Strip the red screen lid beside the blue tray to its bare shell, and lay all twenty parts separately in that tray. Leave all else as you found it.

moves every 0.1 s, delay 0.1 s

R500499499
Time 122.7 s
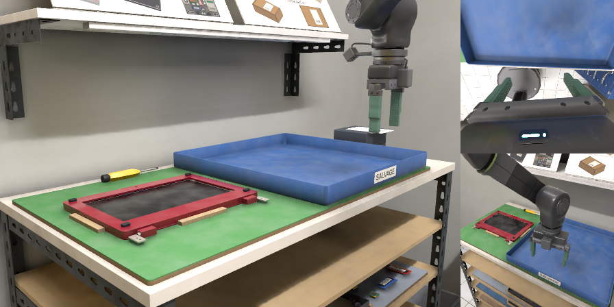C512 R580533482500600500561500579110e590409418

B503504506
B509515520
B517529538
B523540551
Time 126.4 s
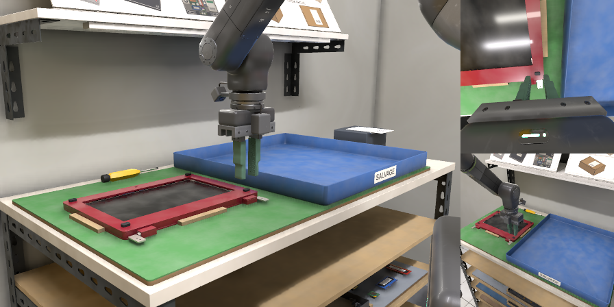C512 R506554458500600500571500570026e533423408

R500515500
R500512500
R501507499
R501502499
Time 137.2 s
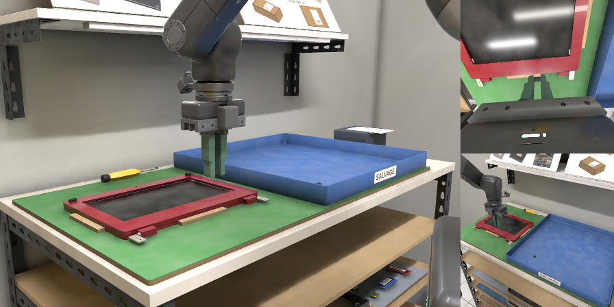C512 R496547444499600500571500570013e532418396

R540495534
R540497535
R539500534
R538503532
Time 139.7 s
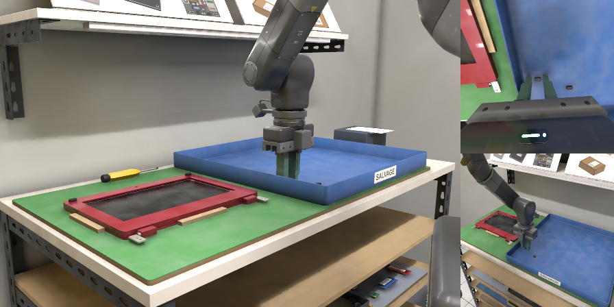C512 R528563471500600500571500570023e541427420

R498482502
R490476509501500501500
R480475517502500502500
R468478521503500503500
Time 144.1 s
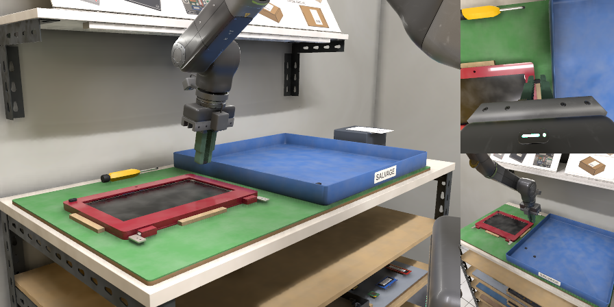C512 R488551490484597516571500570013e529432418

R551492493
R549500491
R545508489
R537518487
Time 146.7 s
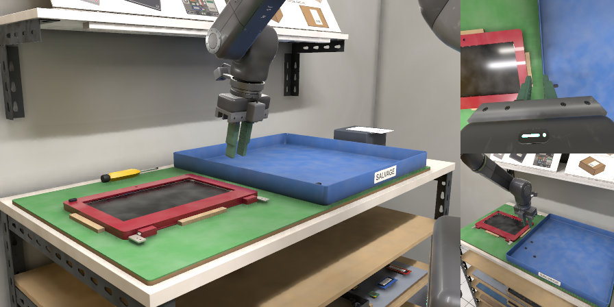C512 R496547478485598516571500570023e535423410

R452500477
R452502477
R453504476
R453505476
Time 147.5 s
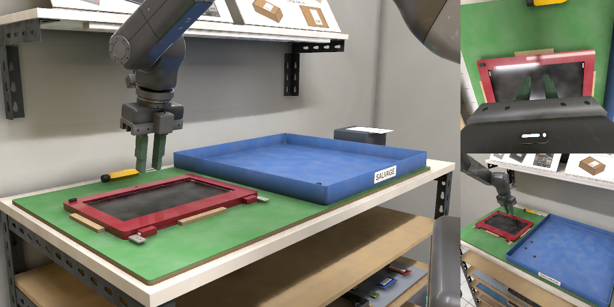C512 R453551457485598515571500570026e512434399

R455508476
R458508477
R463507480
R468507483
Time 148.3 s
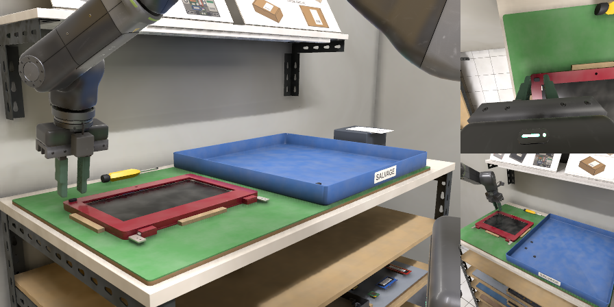C512 R425557443485598516571500570026e497447392

R501499500
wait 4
R501500501
hold
R501499500
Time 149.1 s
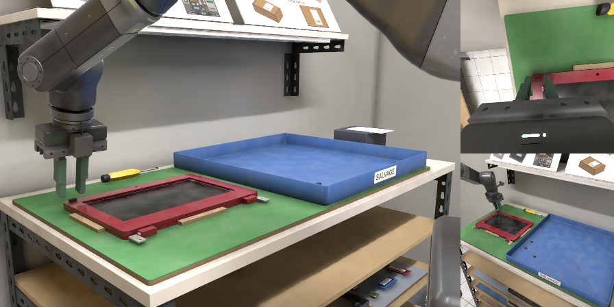C512 R425557444485598515571500570026e497447392

hold
hold
R501504499
R501507499
R501506499
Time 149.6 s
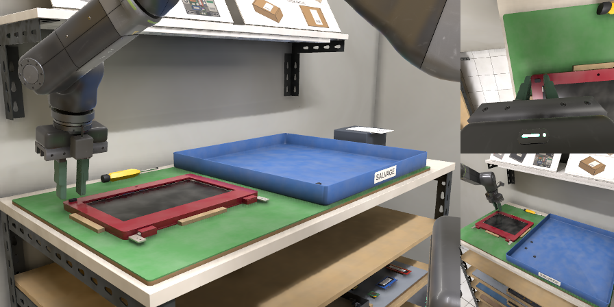C512 R426559443485598515571500570026e497448392

hold
hold
R501499500500500501474
hold
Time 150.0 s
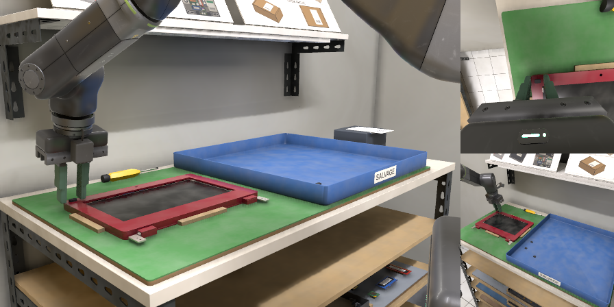C512 R426560443485598515571500570026e497448392

hold
hold
hold
hold
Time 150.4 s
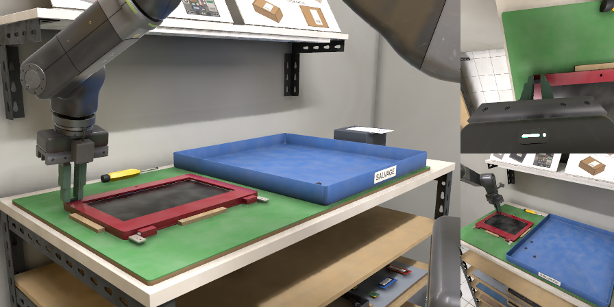C512 R426560443484598515571500570013e497448392

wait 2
R501497499
R501495499
R501493500
R501494500
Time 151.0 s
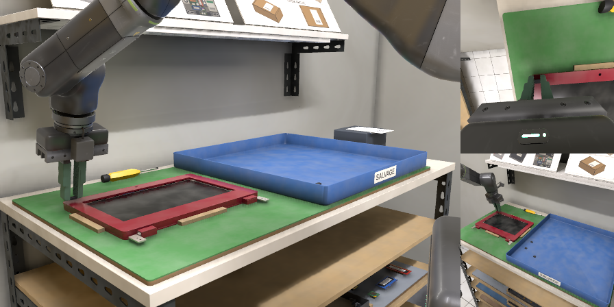C512 R426558443484598515571500570013e497447392

R500495500
hold
hold
hold
R512497504
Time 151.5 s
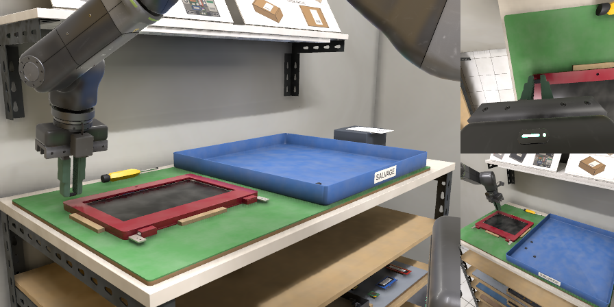C512 R426557443484598515571500570013e498447392

R524494508
R536491513500500500500
R543490517
R547490519
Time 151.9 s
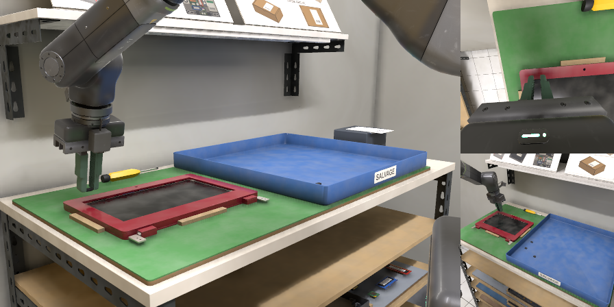C512 R437555448484598515571500570013e505438395

R549491519
R550492519
R549492520
R549492521
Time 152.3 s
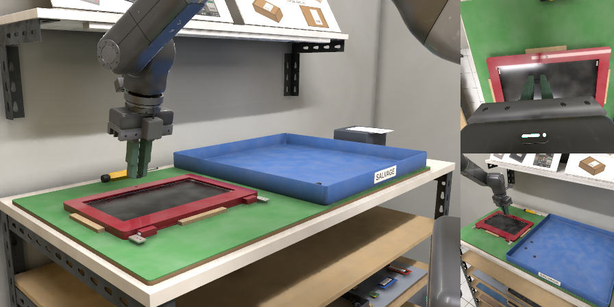C512 R459551456484598515571501570013e517429400

R548492522
R548493522
R548495522
R548496523
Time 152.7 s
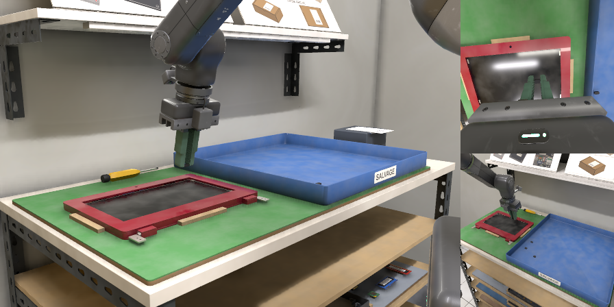C512 R481548466484598515571501570013e529424405

R548498523
R547500523
R547504524
R546510524
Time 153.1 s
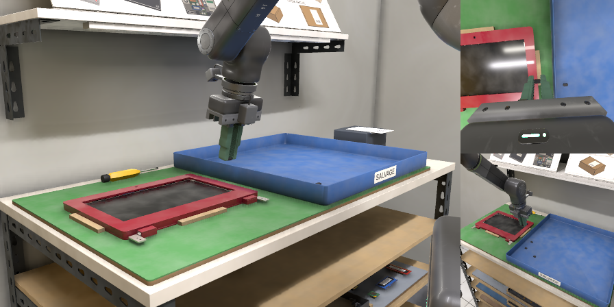C512 R502548477484598515571501570013e539422412

R544516523
R538520519
R531523515
R519521509
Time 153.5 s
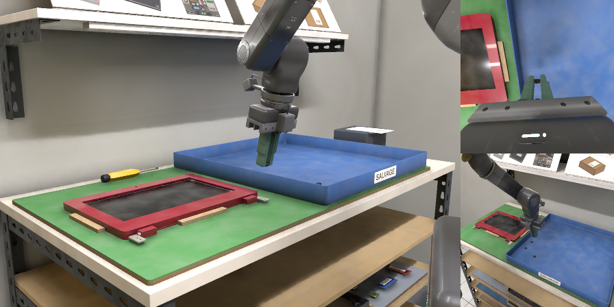C512 R520556486484598515571501570013e544427422

R508516503
R502509499
R500504498500500500510
R500500499
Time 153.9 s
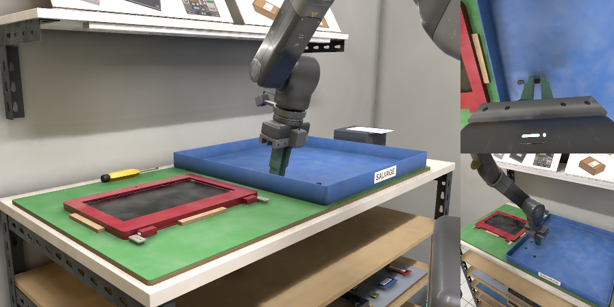C512 R523562488485598515571500570013e544430426

hold
hold
hold
hold
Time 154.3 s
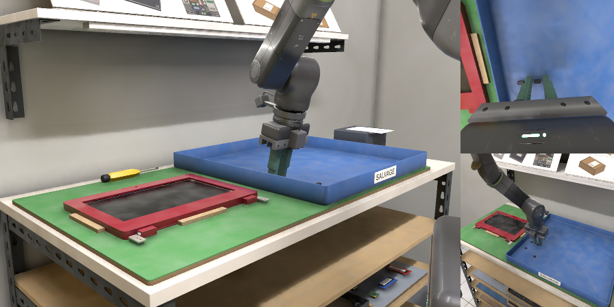C512 R523562488484598515571500570023e544430426

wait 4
R500499498
hold
R500499498
hold
hold
R499492498
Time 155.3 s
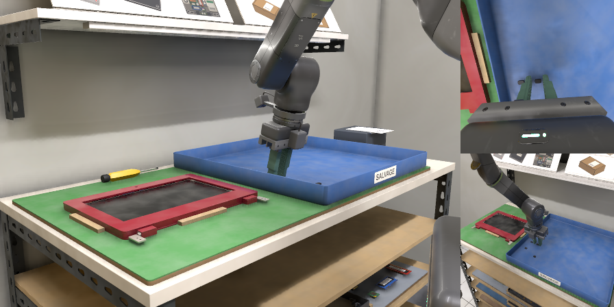C512 R523562488484598515571500570023e544430425

R498484496501499500500
R493477488500493499500
R487475479499485498500
R480478470498476497500
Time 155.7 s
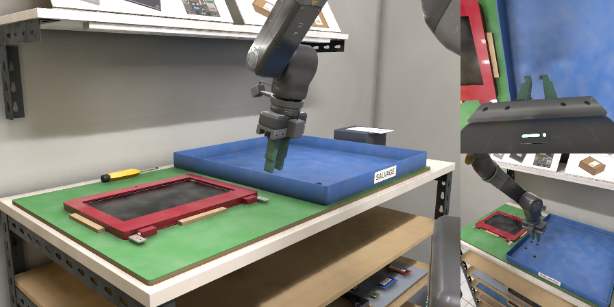C512 R520554483484598513562500578023e545424419

R475483464497469496514
R471490460498467496500
R469497458499466496530
R468502457499466495500
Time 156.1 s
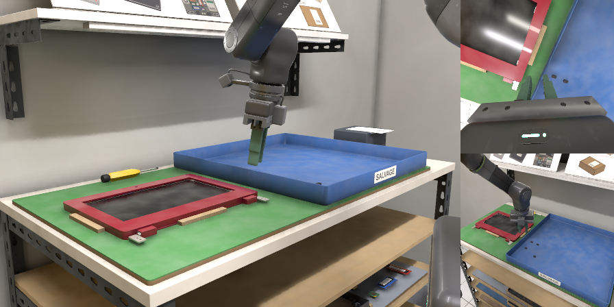C512 R507549466487599503517499598042e539420409

R468505457499467495514
R469508457500467496500
R469510458501466496500
R470511461502466496500
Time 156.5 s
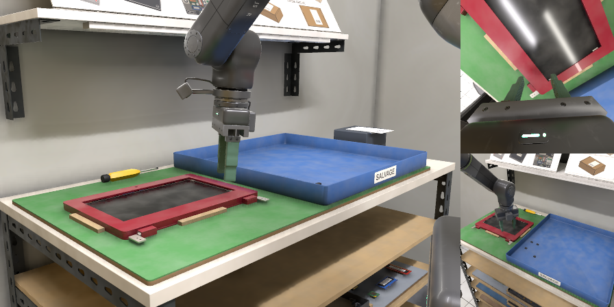C512 R492553448494600498466500594056e529422401

R473511464502468496500
R479509471502474497500
R485507479501482498500
R493503489500491499500
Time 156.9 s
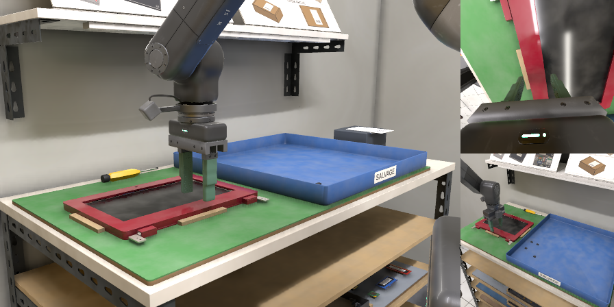C512 R482557435500600500432500573056e520424394

R498500496500497500500
hold
hold
hold
hold
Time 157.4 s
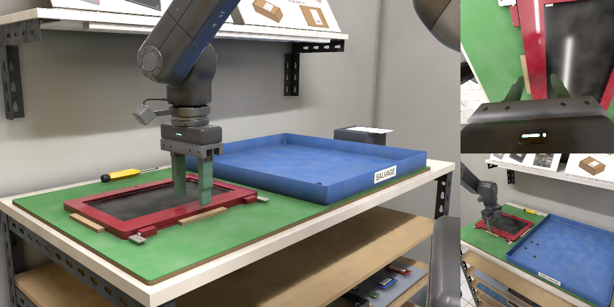C512 R482557434501600500429500571056e519425394

R501500501
hold
hold
hold
R501505500
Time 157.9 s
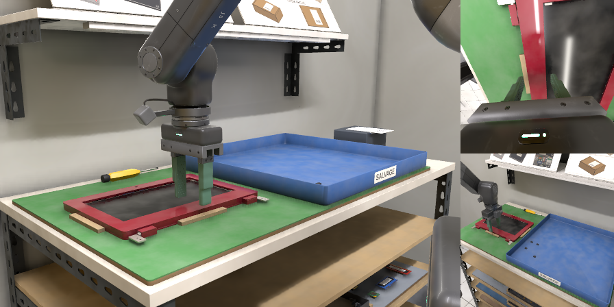C512 R482558435500600500430500571056e519425394

R501510499
R501509499
hold
hold
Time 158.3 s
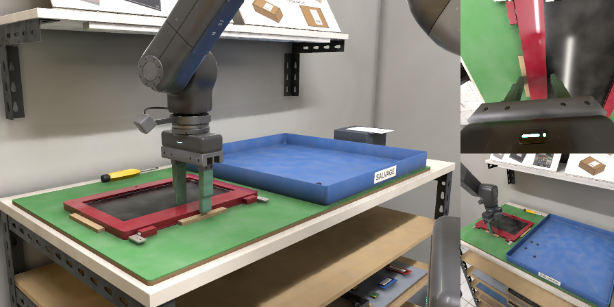C512 R482561435501600500430500571056e518427395

R501500500500500501460
R500500500500500501460
R500499499500500500460
R501499499500500500460
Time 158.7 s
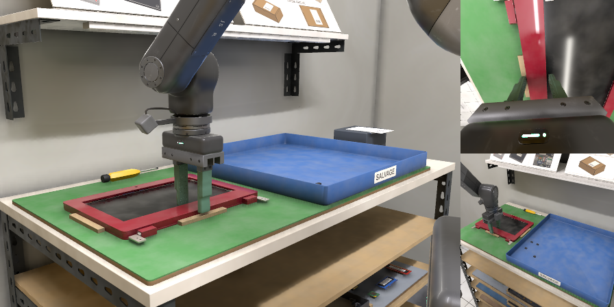C512 R482561435500600500430500571040e518427395

R501499499500500500490
R501499499500500500490
R501499499500500500490
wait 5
R502499497
R504499496
R504498496
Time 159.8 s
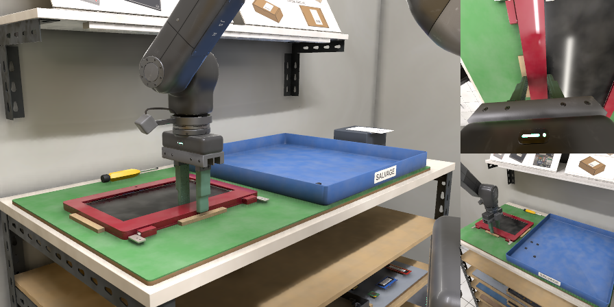C512 R482561434500600500430500571040e518426395

R504496497
R503494498
R501492499
R498490502
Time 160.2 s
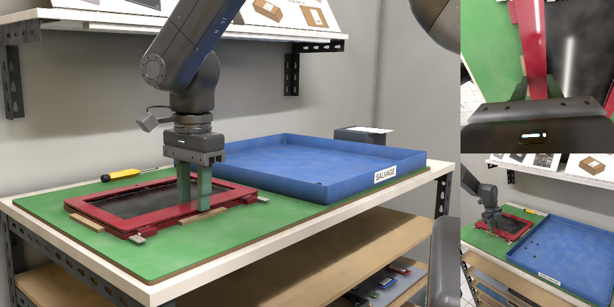C512 R483560434500600500430500571040e519425394

R497489502
R499492501
hold
hold
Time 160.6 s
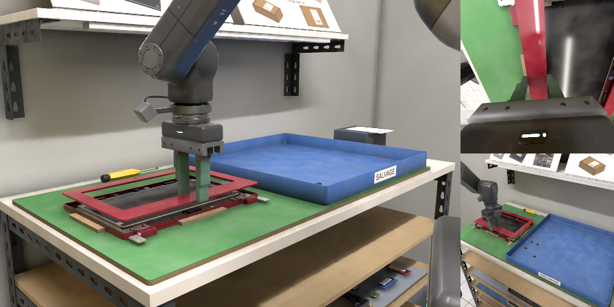C512 R482556434500600500430500571040e520424394

hold
R503494505
R506488513
R511484522
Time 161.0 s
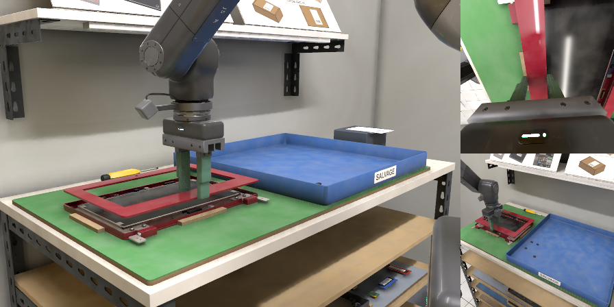C512 R483554437500600500430500571040e522423395

R515483529
R521485537501500500500
R525488542
R527492544
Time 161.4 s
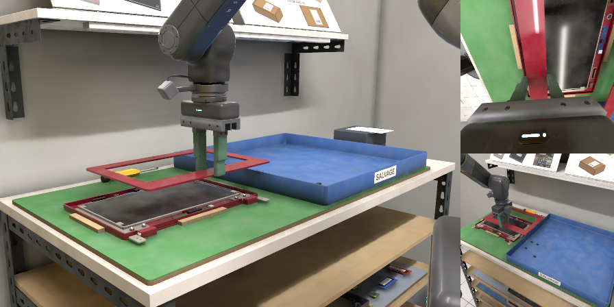C512 R492548453500600500430500571040e529422401

R528495545
R528497545
R529498544
R529499544
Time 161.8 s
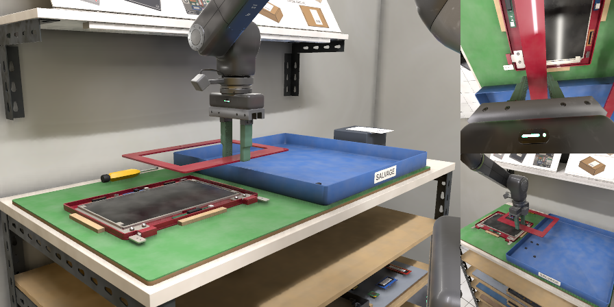C512 R504547473500600500430500571040e535425413

R529500544
R529500543
R529501543
R529502543
